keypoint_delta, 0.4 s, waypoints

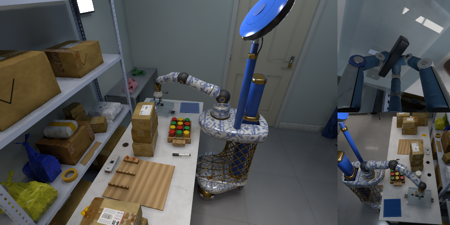R -131 948 1569, 0 100 0, -32 0 -95, 9, tips 0 -17 145, 5 9 142, -5 9 141. Base. Camera 1041, -2 56 83, 100 3 0

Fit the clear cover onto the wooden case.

R568410405529499511474499491t500535475i470477467m528478469 B500500500
